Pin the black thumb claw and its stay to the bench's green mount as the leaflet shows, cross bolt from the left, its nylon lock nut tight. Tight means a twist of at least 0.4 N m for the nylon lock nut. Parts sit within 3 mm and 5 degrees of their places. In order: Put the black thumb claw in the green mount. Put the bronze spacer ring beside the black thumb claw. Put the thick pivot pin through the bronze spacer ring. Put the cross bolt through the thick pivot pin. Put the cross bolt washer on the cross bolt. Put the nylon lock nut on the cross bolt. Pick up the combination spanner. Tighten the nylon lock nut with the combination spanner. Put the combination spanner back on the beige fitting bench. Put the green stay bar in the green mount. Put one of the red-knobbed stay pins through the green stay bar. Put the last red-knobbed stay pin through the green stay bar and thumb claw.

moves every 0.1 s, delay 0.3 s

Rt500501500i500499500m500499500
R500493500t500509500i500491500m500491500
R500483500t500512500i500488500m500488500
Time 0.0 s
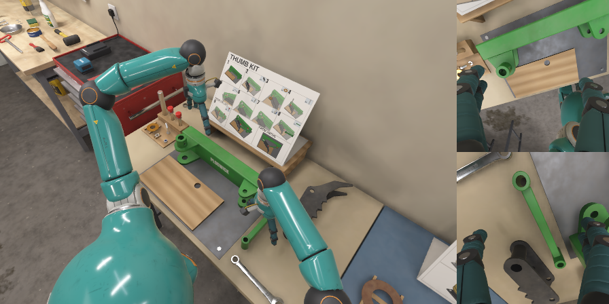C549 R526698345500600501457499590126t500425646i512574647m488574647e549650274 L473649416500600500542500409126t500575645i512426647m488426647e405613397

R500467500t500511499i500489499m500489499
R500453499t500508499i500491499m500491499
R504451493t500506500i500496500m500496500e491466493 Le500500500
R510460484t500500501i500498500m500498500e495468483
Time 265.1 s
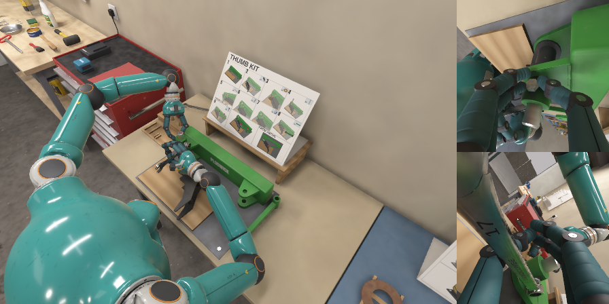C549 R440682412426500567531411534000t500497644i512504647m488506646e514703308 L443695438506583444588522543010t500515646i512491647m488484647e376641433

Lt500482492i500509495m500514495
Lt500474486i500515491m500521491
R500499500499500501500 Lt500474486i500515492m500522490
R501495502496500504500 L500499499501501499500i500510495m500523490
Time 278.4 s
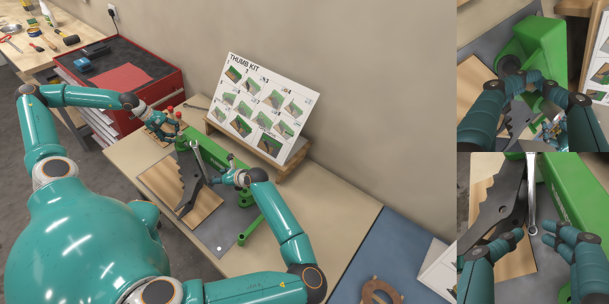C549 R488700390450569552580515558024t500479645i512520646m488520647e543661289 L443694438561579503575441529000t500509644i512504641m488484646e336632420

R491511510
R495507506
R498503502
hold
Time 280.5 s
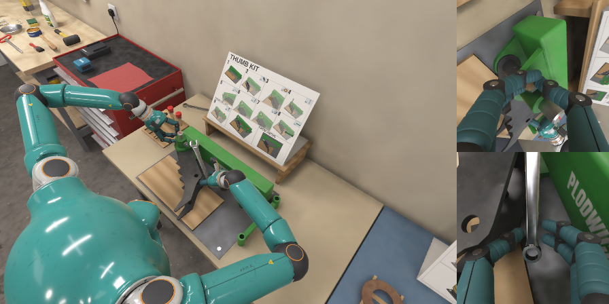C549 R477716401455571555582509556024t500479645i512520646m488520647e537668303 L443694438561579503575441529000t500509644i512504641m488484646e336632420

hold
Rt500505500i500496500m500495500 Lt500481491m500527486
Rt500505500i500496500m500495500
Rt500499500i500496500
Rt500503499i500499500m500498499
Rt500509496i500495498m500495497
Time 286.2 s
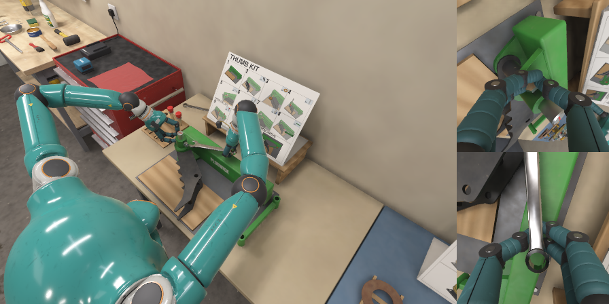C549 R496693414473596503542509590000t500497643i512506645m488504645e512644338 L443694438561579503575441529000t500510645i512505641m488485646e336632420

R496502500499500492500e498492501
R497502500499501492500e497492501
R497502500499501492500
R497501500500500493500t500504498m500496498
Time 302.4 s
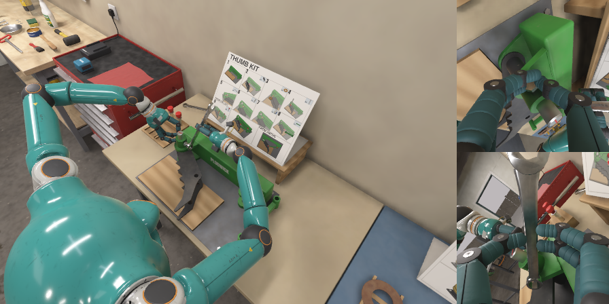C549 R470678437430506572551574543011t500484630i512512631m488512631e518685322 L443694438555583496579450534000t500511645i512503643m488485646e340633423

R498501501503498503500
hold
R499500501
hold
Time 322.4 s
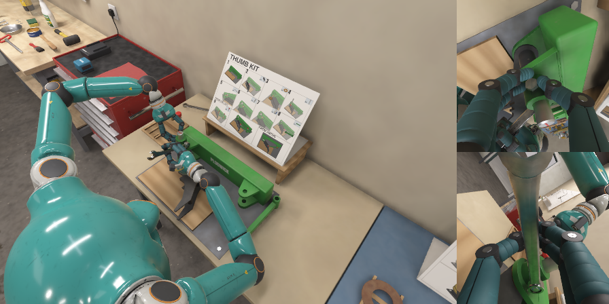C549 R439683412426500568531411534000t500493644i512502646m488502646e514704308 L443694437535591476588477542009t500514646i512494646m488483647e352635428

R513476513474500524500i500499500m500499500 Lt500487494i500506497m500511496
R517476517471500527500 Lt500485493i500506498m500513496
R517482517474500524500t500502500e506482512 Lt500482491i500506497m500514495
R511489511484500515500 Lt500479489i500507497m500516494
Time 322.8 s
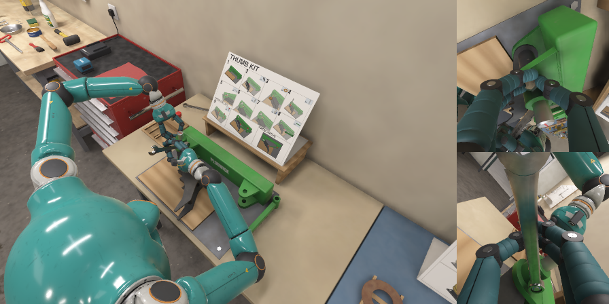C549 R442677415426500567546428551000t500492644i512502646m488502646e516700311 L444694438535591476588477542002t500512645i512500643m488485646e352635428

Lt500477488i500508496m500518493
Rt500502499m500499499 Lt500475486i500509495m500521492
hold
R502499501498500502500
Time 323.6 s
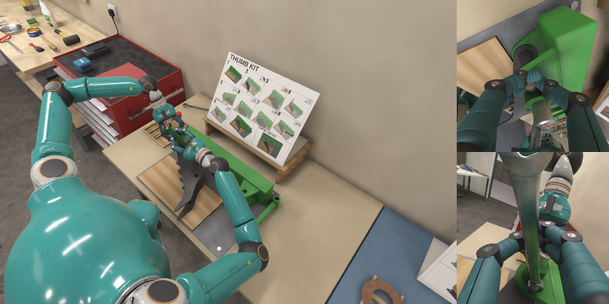C549 R449671422426499567564466569000t500493645i512502646m488502646e517694315 L444694438535591476588477542000t500511645i512505641m488485646e352635428

R512500512484501515500
hold
R500500500t500502500
R500500500
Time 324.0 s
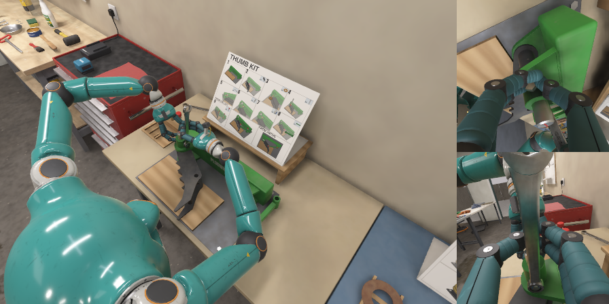C549 R457670430426500568567516573000t500493644i512502646m488502646e516690320 L444694438535591476588477542000t500511645i512505641m488485646e352635428

R502501502498500502500
R511505511486500513500t500502499
R519510521474500525500
R520515522470500528500e493492513
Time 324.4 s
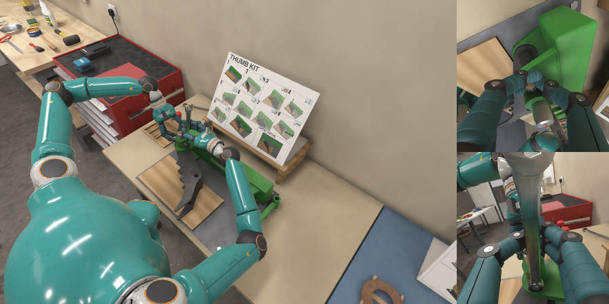C549 R457670431427500568567518572000t500493645i512502646m488502646e515690321 L444694438535591476588477542000t500511645i512505641m488485646e352635428

R516516517474500525500e495492511
R510511509485501514500e496496506
R503503503495500504500t500506498i500495498m500495498e498499502
Rt500516492i500488494m500488494
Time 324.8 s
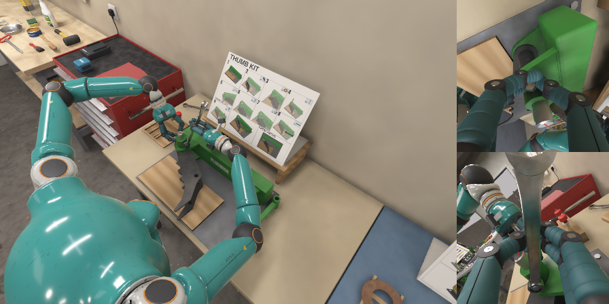C549 R465676439426499568550567555000t500493645i512502646m488502646e512687326 L444694438535591476588477542000t500511645i512505641m488485646e352635428

Rt500524486i500481489m500481490
R501501500499501501500t500523485i500481489m500481489
R504506503493501507500
R507512506487500512500
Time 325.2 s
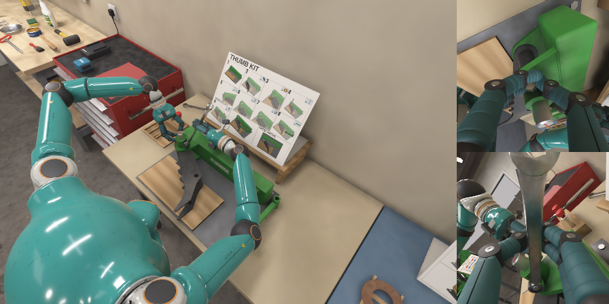C549 R466677440426499568547571552000t500496644i512500646m488500645e512687327 L444694438535591476588477542000t500511645i512505641m488485646e352635428

R507514507485500514500t500521487
R506512505487500512500
R504507502492500507500
hold
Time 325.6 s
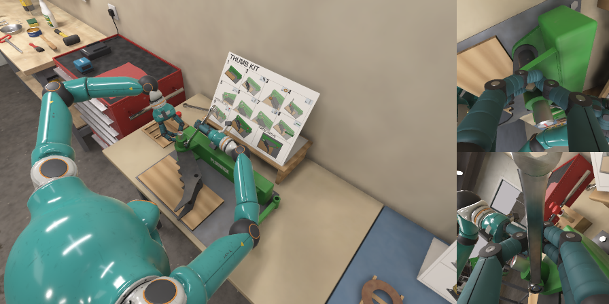C549 R468681443427499568535585539000t500497643i512500645m488500645e510687328 L444694438535590476588477542000t500511645i512505641m488485646e352635428

hold
hold
R500498499502500498500 Lt500487494i500504498m500511497
R499496498505500496500 Lt500501500i500501500m500501500
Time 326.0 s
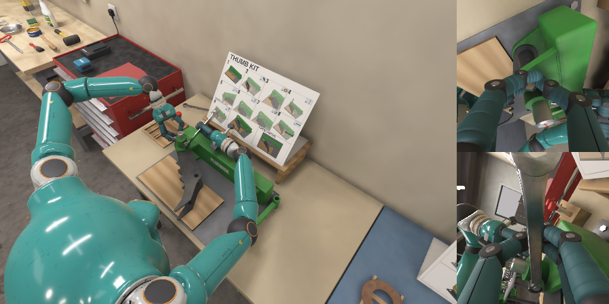C549 R468683444427500568530590533000t500497643i512500645m488500645e509687329 L444694438535590476588477542000t500511645i512505641m488485646e352635428

R498492496508500493500 Lt500501500i500498500m500499500
R496489495511500490500 Lt500502500i500497500m500497500
R492484491517500484500 Lt500502499i500496500m500496500
R487480486525500477500e511500490 Lt500506499i500487502m500493500
R481479480531499471500e512502487 L500500500499500501500t500507500i500483504m500495501
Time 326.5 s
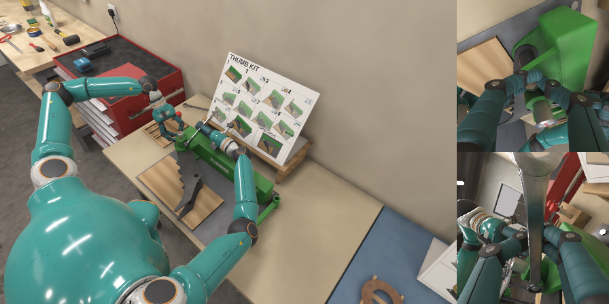C549 R468681442427499568537584540000t500497643i512500645m488500645e510687328 L443694438535591476588477542003t500514646i512504641m488484646e352635428

R476481475534499467500 Li500484504m500499500
R474488472535499467500 L500501500498500502500t500502500i500489503m500502500
R472494470536499466500 L500500500498500502500i500493502
R473502471535500467500 L501500501498500502500t500499500
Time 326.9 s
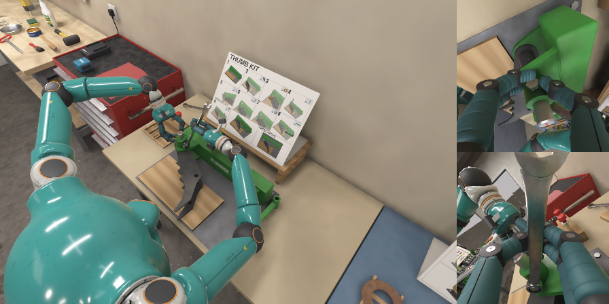C549 R461672435427499568561543566000t500498643i512500645m488500645e515688322 L443694437534591475588478542019t500520645i512490644m488478647e353636428

R473509471536499467500e502515483
R476516474536499467500 L501500500499500501500
R478522477535499468500i500483490 L500499500499500501500
R482524481531499471500 L500500500499500501500
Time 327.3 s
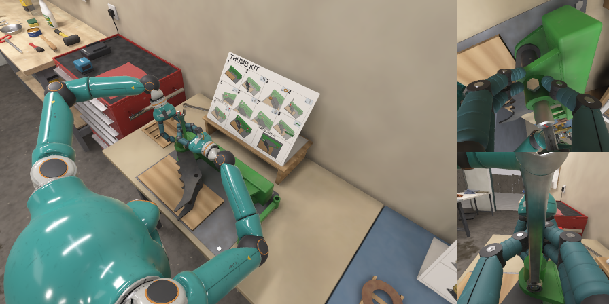C549 R449671422427500568565470570000t500498643i512500645m488500645e517694315 L443694438532591473588482543023t500521645i512482647m488480646e354636429

R487521486526500477500i500482490e494516488
R493512493515500487500e497508494
Rt500521487 Le501497500
R499499500500499499500
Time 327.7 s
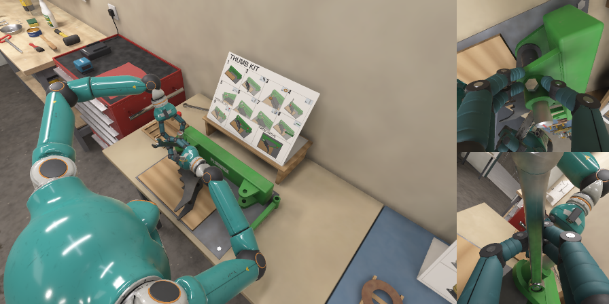C549 R441680413426500568538417541000t500498643i512500645m488500645e514703308 L443694437531591472589483543022t500520645i512481647m488480646e355636429

Rt500520487
hold
Lt500496500i500504500m500503500
L500500500499500501500i500505500m500504500
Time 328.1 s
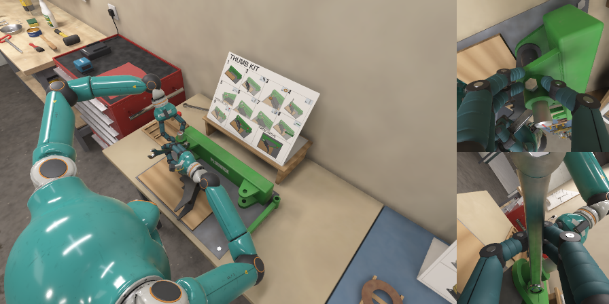C549 R439682412426500567531411534000t500498643i512499645m488500645e514704308 L443694438531591472589483543022t500520645i512481647m488480646e355635429

L499500500t500496500i500505500m500504500
Lt500496500i500505500m500504500
Lt500496500i500505500m500504500
Lt500498500i500505500m500504500
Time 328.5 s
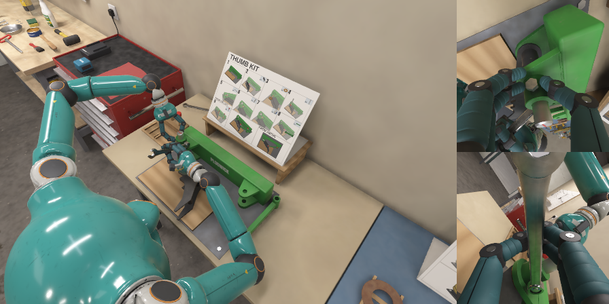C549 R439682412426500567531411534000t500498643i512499645m488500645e514704308 L443694437530591471589484543016t500517645i512485647m488483646e356635429

Lt500501500i500506500m500499500
Li500506500m500499500
Lt500495498i500503498m500504498
Lt500484494i500509495m500513496
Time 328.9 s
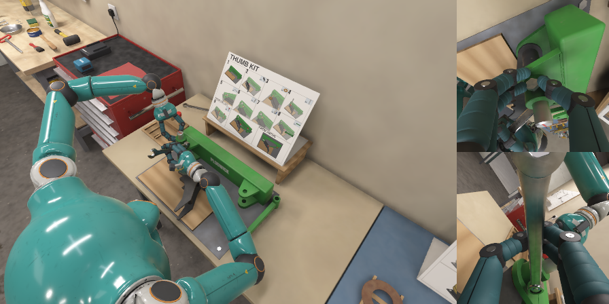C549 R439682412426500567531411534000t500498643i512499645m488500645e514704308 L443694438530591471589484543010t500515646i512490647m488485647e356635429

Lt500476488i500515491m500520492
Lt500475486i500515491m500522490
Li500510494m500523489
R501498501498500502500 Lt500477487i500507497m500524489
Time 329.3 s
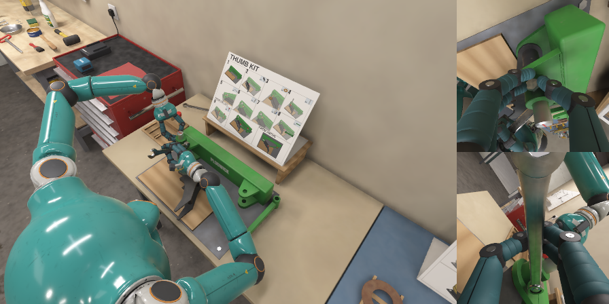C549 R439682412426500567531411534000t500498643i512499645m488500645e514704308 L443694438530591471589484543003t500512645i512498644m488486647e356635429

R507487507486501513500
R514476514474501524500
R518476517471500527500
R517482517474500524500
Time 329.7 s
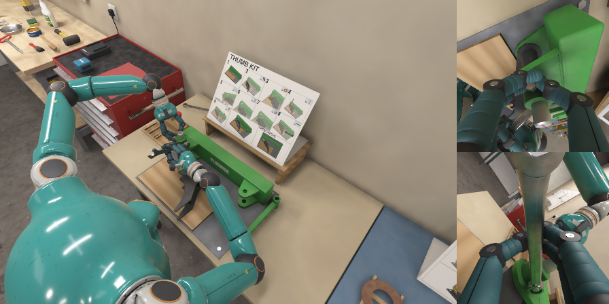C549 R440682412426500567535414538000t500498643i512499645m488499645e515702309 L444694438530591471589484543000t500511644i512505641m488486647e356635429

R510490510484500515500
R504496503
hold
R501500500
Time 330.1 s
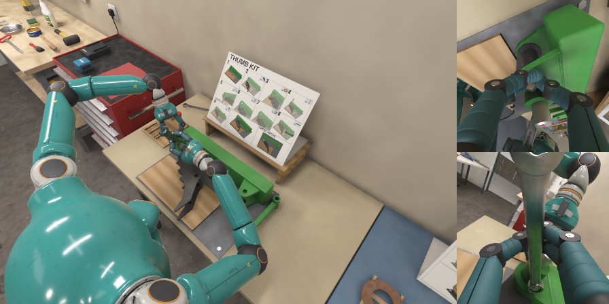C549 R446672419426500567559452565000t500498643i512499645m488499645e516696314 L443694438530591471589485543000t500511644i512505641m488486646e356635429

hold
R502499501498500502500
R511496510486500513500e502490505
R520493521474500524500
R524495525470500527500
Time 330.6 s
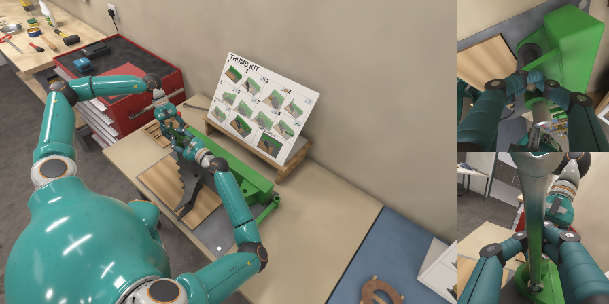C549 R447672420426499567560455566000t500498643i512499645m488499645e516696315 L443694438530591471589485543000t500511644i512505641m488486646e356635430

R521500521473500524500
R513500512483501515500
R505500504
hold
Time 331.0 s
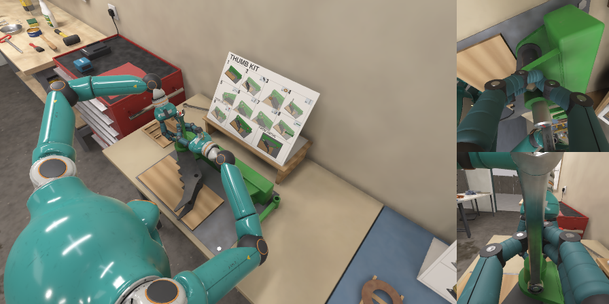C549 R454670428426500567567503574000t500498643i512499645m488499645e516690320 L443694438530591471589485543000t500511644i512505641m488486646e356635429

R501500499500500500500
R501500499
R503501501498500502500
R512505511487500513500
R521511520474501524500
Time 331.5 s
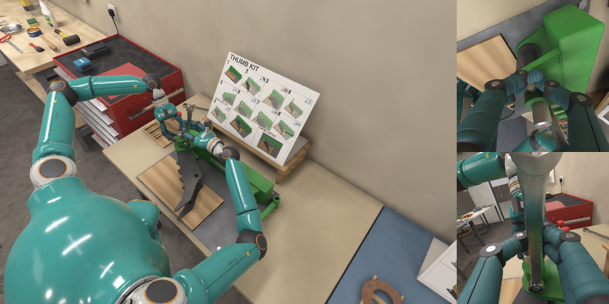C549 R456670431426500568567516573000t500498643i512499645m488500645e516690321 L443694438530591471589485543000t500511644i512505641m488486646e356635429

R522516522470501528500
R518517517473500525500
R511511509484500515500
R505504502495501505500
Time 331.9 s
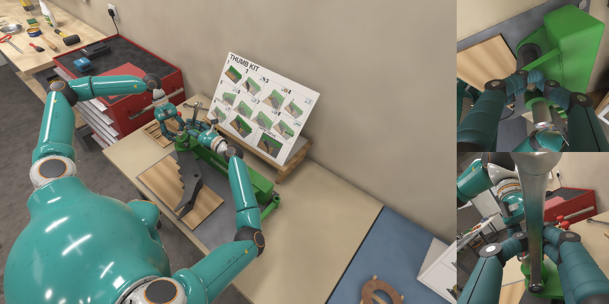C549 R462673437427500568559550564000t500498643i512499645m488500645e513688325 L443694438530591471589485543000t500511644i512505641m488486646e356635429

R502501499499501501500 L499500500500500500500
hold
R502500499
R503501500499500500500
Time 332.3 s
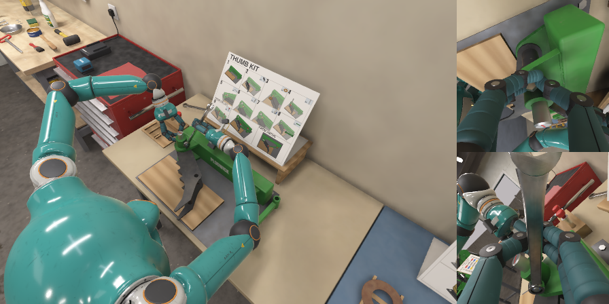C549 R465677441427499568547571552000t500498643i512499645m488500645e511688327 L443694438530591471589485543000t500511644i512505641m488486646e356635429

R505507503493500506500
R508512506487500512500i500482489e498497504
R509514506486500514500e498497504
R507513504487500512500
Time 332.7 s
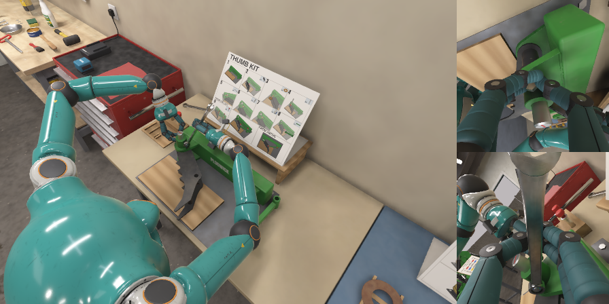C549 R466678441427499568544576548000t500498643i512499645m488500645e510687327 L443694438530591470589485543000t500511644i512505641m488486646e356635429

R505508502492500507500
hold
hold
hold
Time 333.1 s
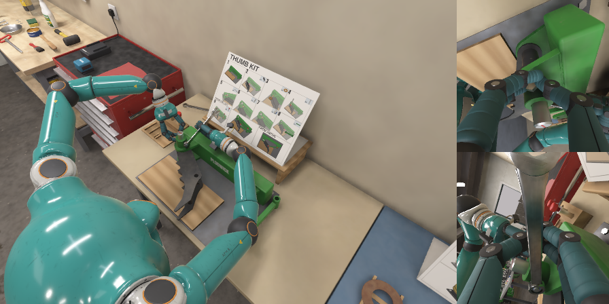C549 R468683444427499568530589533000t500498643i512499645m488500645e509686329 L443694438530591470589485543000t500511644i512505641m488486646e356635430

R501499498502500498500 Lt500488495i500503498m500513495
R500497497504500496500 Lt500501500i500501500m500501500
R498492495508500492500 Lt500501500i500498500m500499500
R496487493514500487500 Lt500502499i500497500m500497500
R490481487522500479500 Lt500502499i500495500m500496500
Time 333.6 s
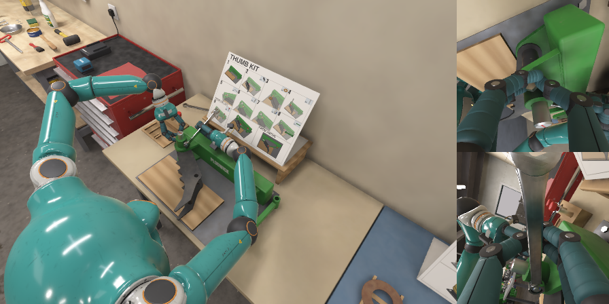C549 R468683444427499568531589535000t500498643i512499645m488500645e509686329 L443694438530591470589485543000t500512645i512505641m488486646e356635429

R483477482530500471500 Lt500506500i500486503m500494500
R476478475536499466500 Lt500507500i500482504m500497500
R472483470539499464500e511508482 Lt500506501i500484504m500499500
R470492467539499463500 Lt500501501i500489503
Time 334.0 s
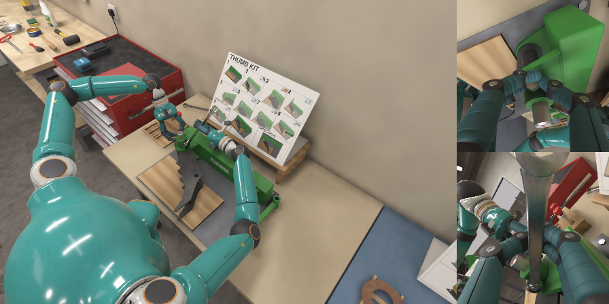C549 R465676439427500568551566555000t500498643i512499645m488500645e513688325 L443694438530591471589485543007t500516645i512501641m488483647e356635429

R470500467539499463500
R471510468539499464500 Lt500498500i500496501
R474517471539500465500e499521481
R478523475535500467500
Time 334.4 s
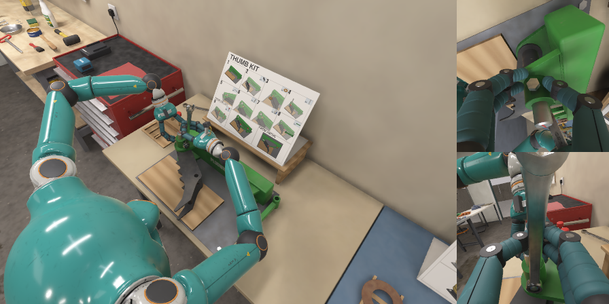C549 R453670426426500568567491573000t500498643i512499645m488500645e517692317 L443694438530591471589485543023t500522646i512483646m488480647e356635429

R484523482529499473500
R492514490517499484500
R497505497
hold
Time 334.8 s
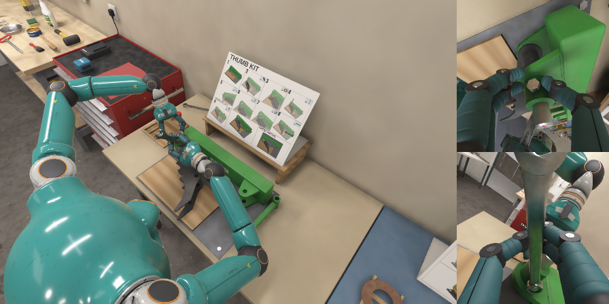C549 R442677415427500568545426549000t500498643i512499645m488500645e515701310 L443694438530591470589485543023t500521646i512481646m488480647e356635429

hold
L500501500494500506500
L501501500488500511500
L503501500486500513500
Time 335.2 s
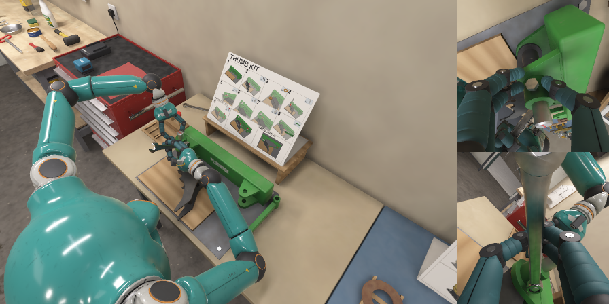C549 R440680413426500568538417541000t500498643i512499645m488499645e515702309 L443694438530591471589485543023t500520646i512481646m488480647e356635429

L502501501487500513500
L501501500492500508500
hold
L499500500
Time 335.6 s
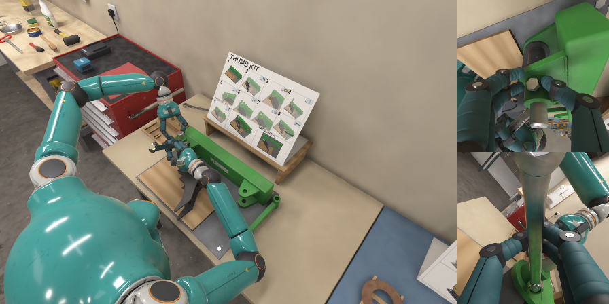C549 R440680413426500567538417542000t500498643i512499645m488499645e515702309 L443695438516588455589506544023t500520646i512481646m488480647e368638432

hold
hold
hold
Lt500495500i500504500m500505500
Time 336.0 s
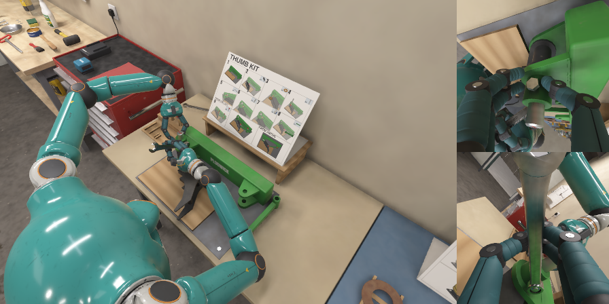C549 R440680413426500567538417542000t500498643i512499645m488499645e515702309 L443695438512587452589512544023t500520646i512481646m488480647e370639432

hold
Lt500495500i500504500m500505500
Lt500494500i500504500m500505500
Lt500494500i500504501m500505500
Lt500493499i500504500m500500499
Lt500492499i500505500m500500499
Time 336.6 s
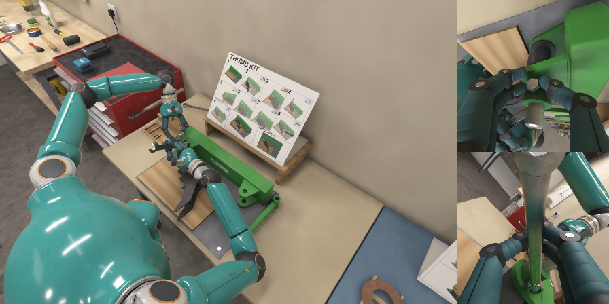C549 R440680413426500567538417542000t500498643i512499645m488499645e515702309 L443695438512587452589512544015t500517646i512485646m488485647e370639432

Lt500492499i500506500
L500500498499501501500t500497499i500505500
Li500505500
Lt500486494i500506497m500509497
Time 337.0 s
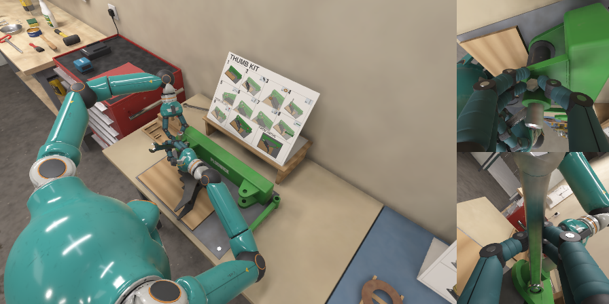C549 R440680413426500567538418542000t500498643i512499645m488499645e515702309 L443695438513587452589512545010t500514647i512490647m488484647e370639432

Lt500476488i500513493m500516494
Lt500468482i500517490m500522490
Lt500471484
Li500508495m500523489
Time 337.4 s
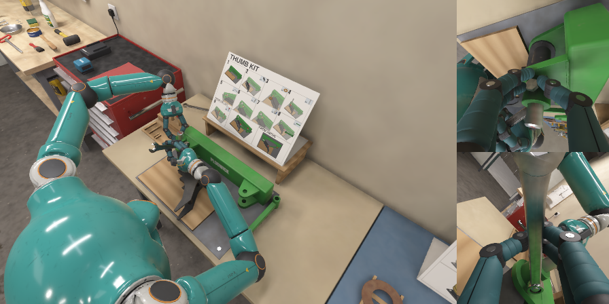C549 R440680413426500567538418542000t500498643i512499645m488499645e515702309 L443695438512587452589512544005t500513647i512497645m488485647e370639433

Li500507496
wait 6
R507490506489500511500
R513481512477500521500
R515480515475500523500
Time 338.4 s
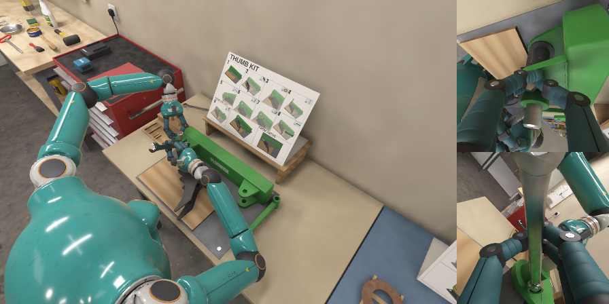C549 R440680413426500568538417542000t500498643i512499645m488499645e515702309 L444695438512587452589512544000t500510646i512504641m488484647e370639432

R515485515478501521500
R510491509487500512500
R504496502496500504500
hold
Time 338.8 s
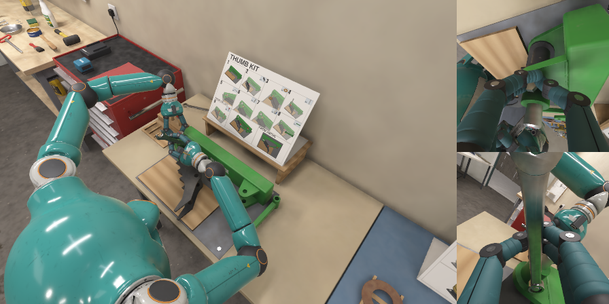C549 R445673419426500567557447563000t500498643i512499645m488499645e516696314 L444695438512587452589512545000t500511646i512504641m488485646e370639432

R501500499
hold
R502499501498500502500
R510496508488500511500
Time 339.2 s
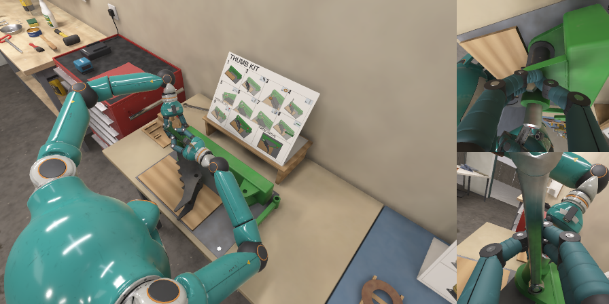C549 R447672420426500567561456566000t500498643i512499645m488499645e516696315 L444695438512587452589512545000t500511646i512504641m488485646e370639433

R518493516478500520500i500483490
R520494520475500522500e502486511
R518498518478501520500e501488510
R512500510487501512500e500494505
